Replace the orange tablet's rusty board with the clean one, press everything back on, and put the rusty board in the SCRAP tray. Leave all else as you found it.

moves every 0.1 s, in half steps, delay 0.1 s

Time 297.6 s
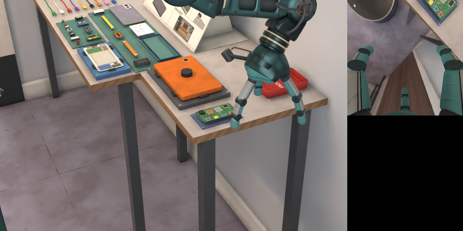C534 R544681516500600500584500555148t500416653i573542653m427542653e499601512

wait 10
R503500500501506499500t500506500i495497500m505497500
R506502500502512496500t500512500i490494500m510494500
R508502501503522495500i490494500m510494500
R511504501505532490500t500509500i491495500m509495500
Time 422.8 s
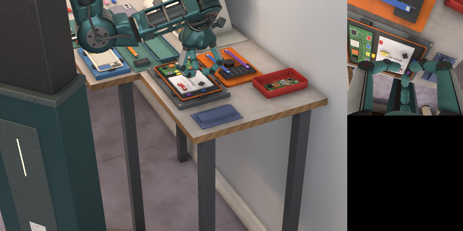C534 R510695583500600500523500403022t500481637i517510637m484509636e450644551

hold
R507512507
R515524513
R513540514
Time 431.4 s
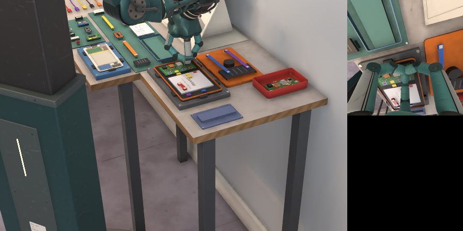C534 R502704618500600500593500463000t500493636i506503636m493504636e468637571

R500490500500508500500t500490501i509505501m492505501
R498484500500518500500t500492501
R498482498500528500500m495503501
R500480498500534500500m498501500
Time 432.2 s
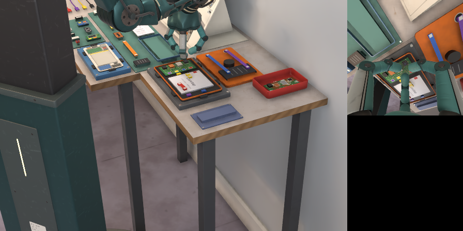C534 R502698618500600500577500436018t500483636i515509637m485509637e463640566

R498484492500536500500
R498488488500534500500
R499494484500536500500
R498500480500536500500
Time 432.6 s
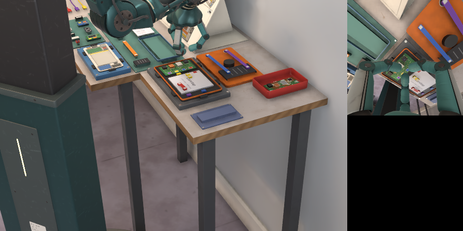C534 R502695616500600500560500420018t500483636i515509637m485509637e459642563

R500500480500536500500
R498500480500536500500
R498500480500536498500
R498500480500536498500
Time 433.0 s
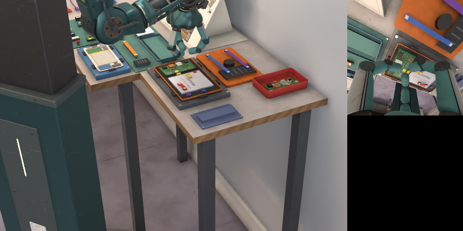C534 R502695612499600500534500406018t500483636i515509637m485509637e454643558

R498500480500536500500
R498502480500536500500
R498500480500536500500
R498500480500536500500
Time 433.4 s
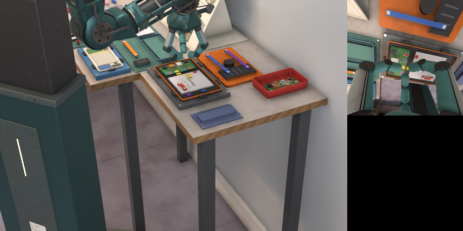C534 R501695607500600500507500400018t500483636i515509637m485509637e448644554

R498500480500536500500
R498500480500536498500
R498500480500536498500
R498502480500536500500
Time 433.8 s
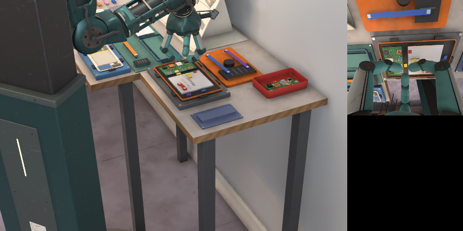C534 R501695603500600500481500402018t500483636i515509637m485509637e443645550

R498500480500536500500
R498500480498534500500
R498500480498534500500
R499500484500530500500
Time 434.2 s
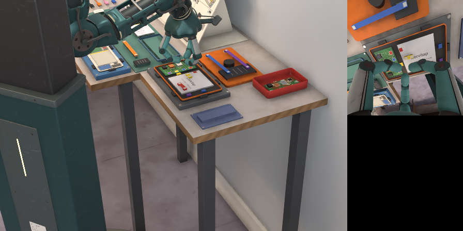C534 R501695599500600500456500410018t500483636i515509637m485509637e438645547

R500500488500522500500
R498500492500514500500
hold
hold
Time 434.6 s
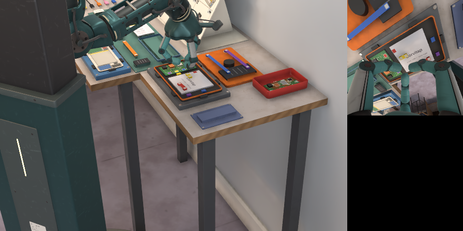C534 R501695596499600500441500419018t500483636i515509637m485509637e436645546

hold
R512512498
R522524498500500498500
R520540498
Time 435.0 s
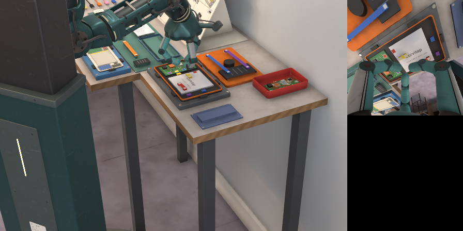C534 R501696596500600500441500420018t500483636i515509637m485509637e436645546

R514550499
R506542499
R502524500500500500500
R498510500
